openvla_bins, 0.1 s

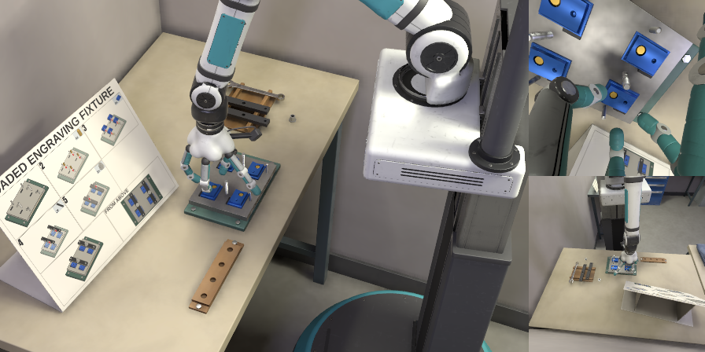R -119 1 1844, -2 71 70, -73 46 -50, 49, tips 0 -31 147, 111 -36 131, 20 27 147, -19 26 147, -113 -37 129. Base. Camera 1364, 1 -72 -70

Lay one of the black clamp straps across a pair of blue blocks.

130 120 133 128 125 126 63 128 129 128 128 128 128 127 126 128 130 126 128 128 128 128 128 128 128
